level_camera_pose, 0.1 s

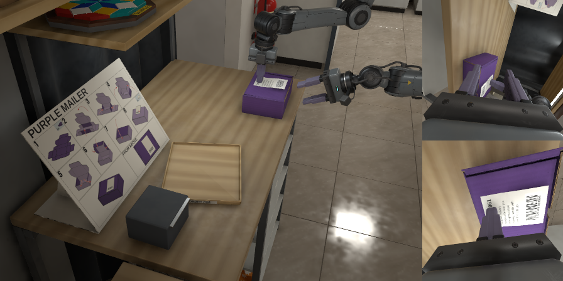R 189 688 1362, -3 100 1, 95 3 -31, 0. L 309 638 1165, -86 42 28, -40 -91 13, 50. Base. Camera 771, 1 58 81, 100 -1 0
R547672590497600501595503469000 L577660541414542528460409513050 B500500500

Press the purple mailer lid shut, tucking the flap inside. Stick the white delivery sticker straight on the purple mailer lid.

R548671590497600501595503469000
